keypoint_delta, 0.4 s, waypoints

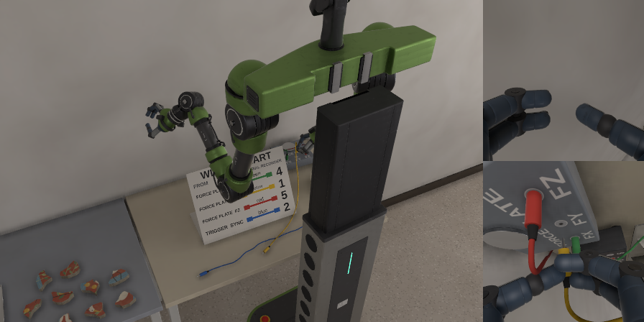R 219 1394 1728, -75 66 -1, 2 1 -100, 0, tips 0 -7 129, 12 1 128, -12 12 133. L -399 1055 1505, -77 35 53, -22 63 -74, 22, tips 0 20 129, 12 -19 131, -12 -19 130. Base. Camera 1487, -2 65 76, 100 3 0

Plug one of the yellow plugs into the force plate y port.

R501511501500499500499498500t500509494i500498499m500488494 L500500500501497503499503497t500501500i500500500m500499500 B500500500
